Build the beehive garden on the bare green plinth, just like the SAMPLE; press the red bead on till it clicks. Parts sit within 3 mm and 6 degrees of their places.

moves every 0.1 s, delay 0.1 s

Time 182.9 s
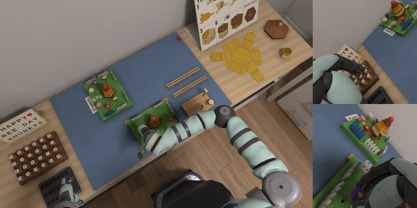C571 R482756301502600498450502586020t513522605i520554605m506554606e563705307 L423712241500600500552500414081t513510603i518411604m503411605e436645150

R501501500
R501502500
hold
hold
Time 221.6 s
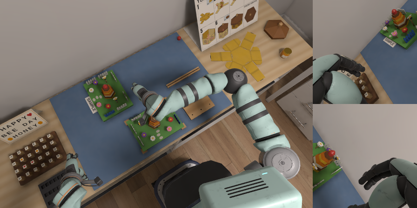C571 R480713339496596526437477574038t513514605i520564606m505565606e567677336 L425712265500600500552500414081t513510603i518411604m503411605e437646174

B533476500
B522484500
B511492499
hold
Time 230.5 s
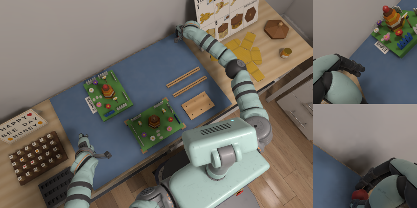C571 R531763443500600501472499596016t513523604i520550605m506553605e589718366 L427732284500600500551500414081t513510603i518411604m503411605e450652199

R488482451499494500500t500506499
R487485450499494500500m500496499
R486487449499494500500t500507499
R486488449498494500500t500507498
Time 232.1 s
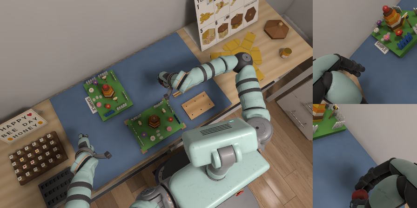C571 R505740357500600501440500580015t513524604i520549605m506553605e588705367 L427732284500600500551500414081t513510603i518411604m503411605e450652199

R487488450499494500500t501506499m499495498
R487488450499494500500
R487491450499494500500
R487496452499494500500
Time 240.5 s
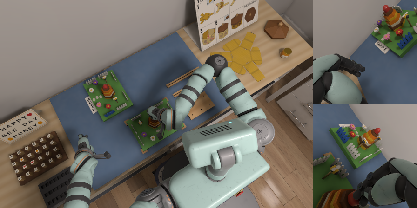C571 R494740317501600500428501570000t513550598i518535602m504532599e559696358 L426732284500600500551500414081t513510603i518411604m503411605e449652200

R502490500
Rt504516489i497489494m499495497
Rt502510495i498492495m499499499
Rt501504500i500496496m499502501
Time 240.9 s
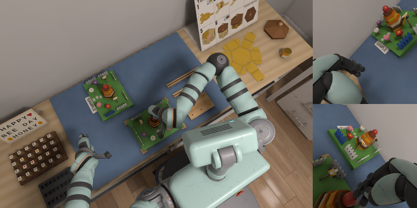C571 R494738318500600500428500570000t513550598i518537603m504532599e559693358 L426732284500600500551500414081t513510603i518411604m503411605e450652200

Rt500497503i502499497m499506502
Rt499489505i503504499m499510504
Rt499486505i502503499
Rt499481506i503509502m500512503
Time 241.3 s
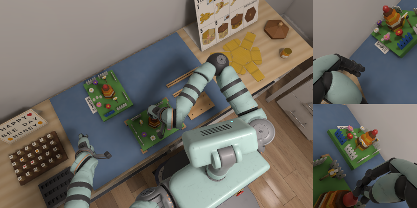C571 R494738318500600500428500570000t513548601i520538601m503538601e559693358 L426732284500600500551500414081t513510603i518411604m503411605e450652200

Rt498477506i502519503m501520503
Rt497473505i502521502m499521502
Rt499478502i501517501m501516501
Rt500488500i500508501m501508501
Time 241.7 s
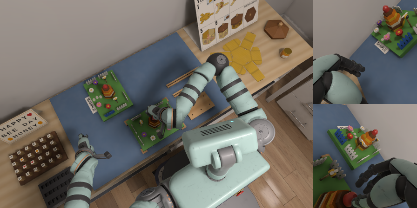C571 R494738318501600500428500570019t511525607i523556603m503557603e559693358 L426732284500600500551500414081t513510603i518411604m503411605e450652200

Rt501495499i498503501
Rm501500501
hold
hold
Rt501500499i499500501
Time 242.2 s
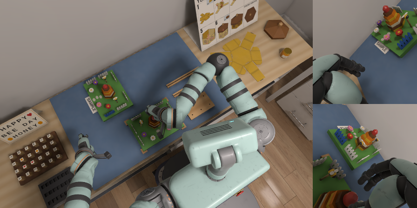C571 R494738318500600500428500570032t512518606i521561604m505561605e559693358 L426732284500600500551500414081t513510603i518411604m503411605e449652200

hold
R501501500t501500499
R501506500
R502510499
R502511499500500501500e499515501
R502509499
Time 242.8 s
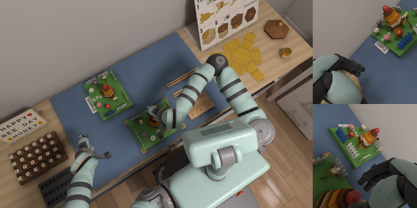C571 R494741318501600500428500570031t513518605i520561605m505561605e559695358 L426732284500600500551500414081t513510603i518411604m503411605e449652200

R501504500
R501500500
hold
hold
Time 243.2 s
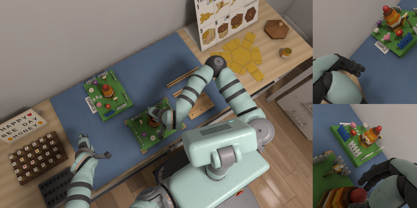C571 R494744318500600500428500570031t513518605i520561605m505561605e559698359 L426732284500600500551500414081t513510603i518411604m503411605e450652199

Rt500505500i500496501m500497501
Rm500496501
Rt500505500i500495500m500496500
Rt500505500i500493500m500494500
Rt500504500i500493500m500494500
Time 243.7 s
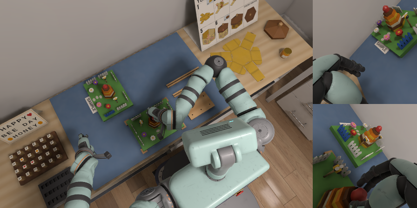C571 R494744318500600500428500570023t513522605i520558606m505558606e559698359 L426732284500600500551500414081t513510603i518411604m503411605e450652200

Rt500504500i500494500
Rt500499500i500495500m500499500
Rt500503499i499497499m500498499
Rt500504499i499498499
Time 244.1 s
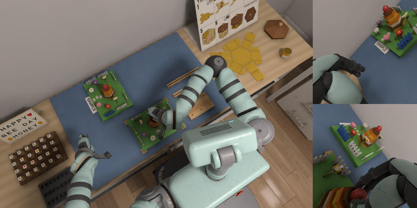C571 R494744318500600500428500570017t513523605i521552606m505554606e559698359 L426732284500600500551500414081t513510603i518411604m503411605e450652199

R502497499
hold
R502496500
R502496500
hold
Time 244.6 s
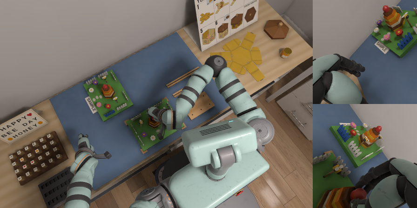C571 R494743318500600500428500570017t513524605i520552606m505554606e559698359 L426732284500600500551500414081t513510603i518411604m503411605e450652199

hold
Rt500502499
Rt500501500i500499500m500499500
Rt500499500i500501500m500501500
Rt500499500
Rt500498500i500502500m500502500
Rt500497500i500503500m500503500
R501498499t500495500i500505500m500505500
Rt500493500i499509500m500507500
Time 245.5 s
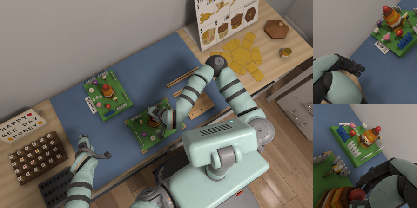C571 R494743318500600500428500570021t513522605i521555606m505557606e559698359 L426732284500600500551500414081t513510603i518411604m503411605e450652199

Rt500495499i499507499m500505499
hold
Rt500499500i500501500
hold
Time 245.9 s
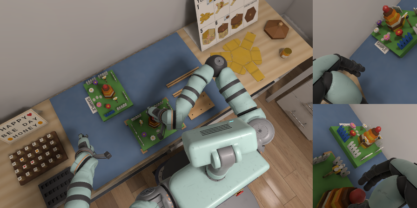C571 R494743318500600500428500570034t512516604i520563605m505563605e559697359 L426732284500600500551500414081t513510603i518411604m503411605e450652200

R502498500i500499500
R501488501
R500475503
R497473516503503503500
R492479533506507505500e511499505
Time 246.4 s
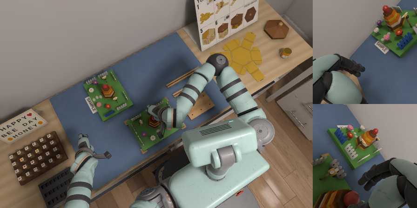C571 R494737319500600500428500570035t512516605i520562605m505563605e560693359 L426732284500600500551500414081t513510603i518411604m503411605e450652199

R489488544507508507500
R487498548508508508500
R487502548509509507500
R488503547510509507500
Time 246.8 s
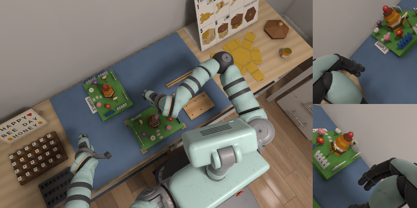C571 R488732337491599510437486577035t512516605i520562605m505563605e565696361 L426732284500600500551500414081t513510603i518411604m503411605e450652200

R489503543509508507500
R490503537508507506500
R495502523506504504500
R499500507
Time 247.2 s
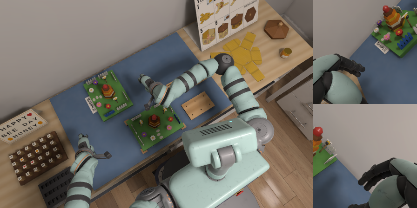C571 R483734356485596524449471581035t512516605i520562605m505563605e568701363 L426732284500600500551500414081t513510603i518411604m503411605e450652199

hold
R501499499
R501499499500500500500
R502494499e500502498 L502493499e498497501
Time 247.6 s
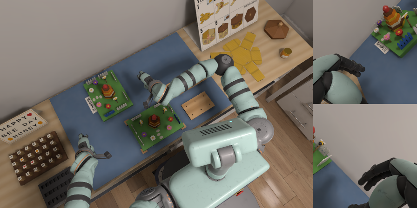C571 R482734359484595527450469581035t512516605i520562605m505563605e568702363 L426732284500600500551500414081t513510603i518411604m503411605e450652199

R502484499e502498496 L502485499e498490499
R502477498501500501500e503492493 L502477498e497484498
R502473498e502491491 L502473497e496482497
R502474499e502491491 L502473498501500501500e495483497
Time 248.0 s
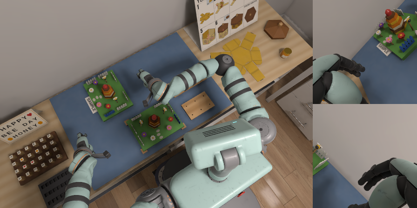C571 R482728358483595527450468581035t512516605i520562605m505563605e568700361 L427726284500600500551500414081t513510603i518411604m503411605e450648198

R502480500e503492491 L501479499e492485498
R501481500e502493491 L500480500500500500500e491486499
R501481500e501495490 L500480501e491487499
R501484501e501499490 L501483500e491487500
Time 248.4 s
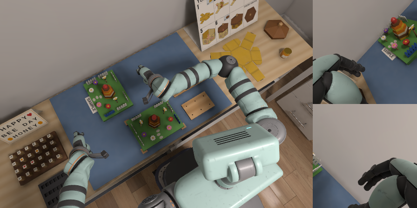C571 R482718358483595527450468581035t512516605i520562605m505563605e569696357 L427716283500600501552501414081t513510603i518411604m503411605e448640197

R501490501499500500500e501504488 L501488500500500500500e490489502
R501497500e499512491
Re498511496
L501499501499500500500
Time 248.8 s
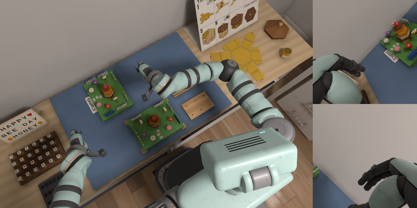C571 R482714358484595526450469581035t512516605i520562605m505563605e570697353 L426711284500600500552500414081t513510603i518411604m503411605e445635197

L501497501
hold
B499501500
B493505500
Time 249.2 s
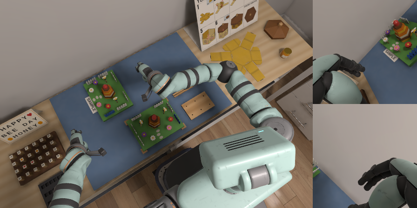C571 R482714359484595526450469581035t512516605i520562605m505563605e570699353 L426712284500600499552499414081t513510603i518411604m503411605e445635197

B481513500
L501497495501500500500 B470521500
B461528500
L500498491 B456532500
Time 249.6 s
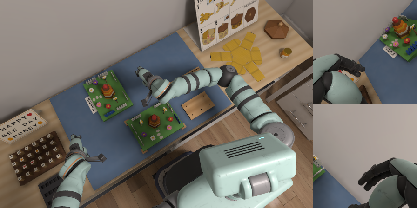C571 R482715351483595525450470581035t512516605i520562605m505563605e569699343 L426712277500600499552499414081t513510603i518411604m503411605e445635187

B454532500
B457530500
B463526500
B472519500
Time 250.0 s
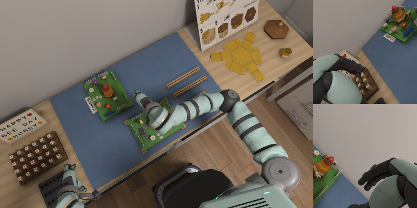C571 R479713324484595527450469581035t512516605i520562605m505563605e567699319 L424712249500600500552500414081t513510603i518411604m503411605e443636164

B484511500
hold
hold
hold
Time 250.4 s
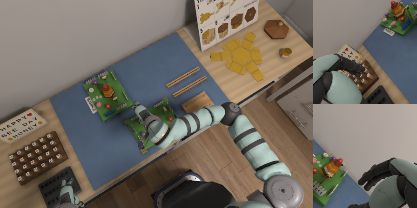C571 R479713314484595527450469581035t512516605i520562605m505563605e567699310 L423712240500600500552500414081t513510603i518411604m503411605e442635155

hold
hold
hold
hold
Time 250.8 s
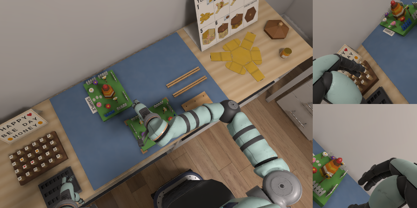C571 R479714316484595526450469581035t512516605i520562605m505563605e566699310 L423712241500600500552500414081t513510603i518411604m503411605e442636154

hold
hold
hold
R501510498t500498500i500502500m500502500
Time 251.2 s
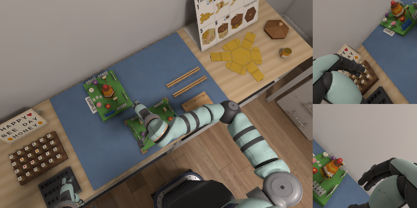C571 R479714316484595526450469581035t512516605i520562605m505563605e566699310 L423712241500600500552500414081t513510603i518411604m503411605e442636154

R501524498
R502533499i500502500
R502539499
R501541499e505517496
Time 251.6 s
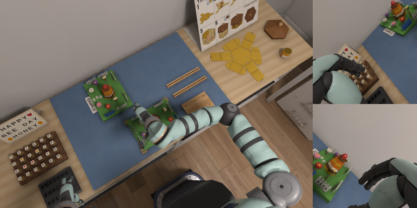C571 R479724315484595526450469581038t512514605i520564605m505565605e568704309 L423712241500600500552500414081t513510603i518411604m503411605e442636154

R501540499e504515495
R501535498e503514495
R501527498
R502514499
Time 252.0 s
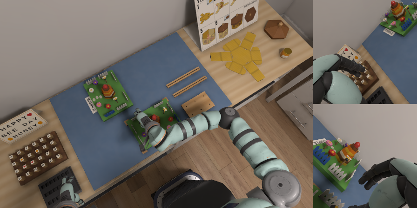C571 R478742315484595526450469581038t512514605i520564605m505565605e569711307 L423712241500600500552500414081t513510603i518411604m503411605e442635154

R502503500
hold
hold
hold
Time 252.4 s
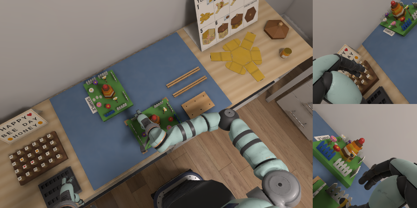C571 R479746315484595526450469581038t512514605i520564605m505565605e570713306 L423712241500600500552500414081t513510603i518411604m503411605e442636154

hold
hold
R501498499
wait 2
R501505499t500502500i500498500m500498500
R502512499t501507500i500497500
R502514499500501500500t500502500i500498500
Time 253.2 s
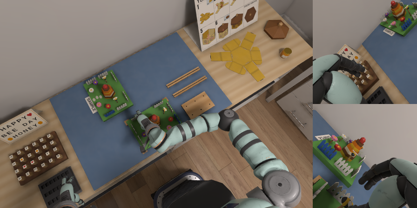C571 R479748315484595526450469581037t512515605i520564605m505564605e570714306 L423712241500600500552500414081t513510603i518411604m503411605e442636154

R501513500
R501507500
Rt500499500
hold
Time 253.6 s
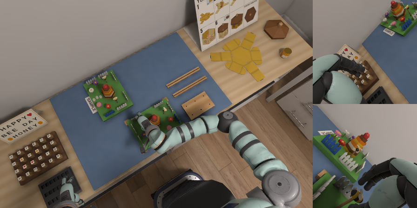C571 R479753315484595526451469582034t513516605i520562605m505563605e570716304 L423712241500600500552500414081t513510603i518411604m503411605e442636154

hold
Rt500505500i500495500m500496500
hold
Rt500505500i500495500m500496500
Rt500505500i500494500m500496500
Rt500505500i500495500m500496500
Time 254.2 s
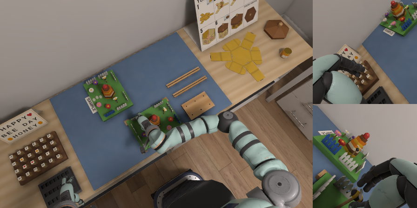C571 R479753315484595526451469582025t513521605i520557605m505559605e570716304 L423712241500600500552500414081t513510603i518411604m503411605e442636154

Ri500494500m500496500
Rt500504500i500494500m500496500
Rt500505500i500494500m500496500
Rt500505500i500494500m500496500
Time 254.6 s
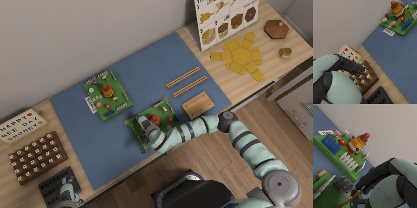C571 R479753315484595526451469582015t513525605i520551606m505555605e570716304 L423712241500600500552500414081t513510603i518411604m503411605e442636154

Rt500502499i500498499m501500500
R501499499
R500499498
R499498497
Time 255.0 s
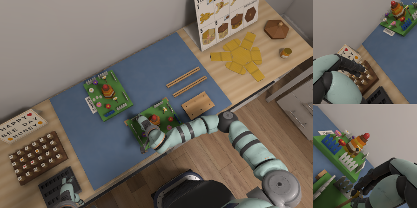C571 R479753315484595526451469582012t513526605i521549606m506553605e570716304 L423712241500600500552500414081t513510603i518411604m503411605e442636154

R499498497
R499498498
hold
hold
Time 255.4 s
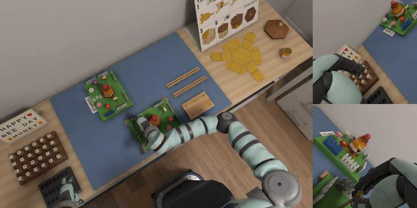C571 R478753314484595526451469582012t513527604i520549605m506554605e569717304 L423712241500600500552500414081t513510603i518411604m503411605e442636154

hold
R501498499500507500500
R501498498500512500500e486506490
R501499498500508500500t501501500
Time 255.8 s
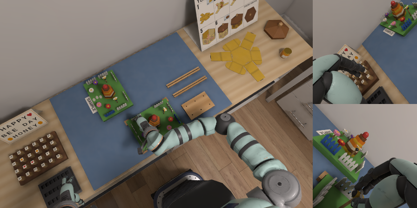C571 R478753314486595527457469585012t513527604i520549605m506554605e567718302 L423712241500600500552500414081t513510603i518411604m503411605e442636154

Rm499499500
R501498499
hold
hold
